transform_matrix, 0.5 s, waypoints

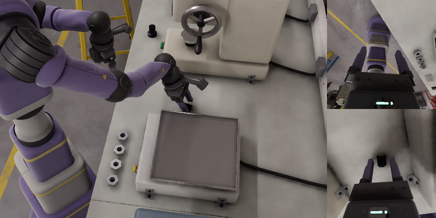R 435 -221 24, 25 -37 -90, -83 -55 -1, 37. L 277 -6 117, 0 0 -100, 0 -100 0, 68. Camera -91 -773 1015, 37 47 -80, 79 -61 1
right matrix: 0.495 -0.832 0.250 0.435 -0.748 -0.554 -0.366 -0.221 0.443 -0.005 -0.896 0.024; gripper: 0.037
left matrix: 1.000 0.000 -0.002 0.277 0.000 -1.000 0.001 -0.006 -0.002 -0.001 -1.000 0.117; gripper: 0.068

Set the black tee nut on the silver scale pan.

right matrix: 0.493 -0.833 0.252 0.435 -0.748 -0.554 -0.367 -0.221 0.445 -0.008 -0.896 0.026; gripper: 0.000
left matrix: 1.000 0.000 -0.001 0.277 0.000 -1.000 0.001 -0.006 -0.001 -0.001 -1.000 0.117
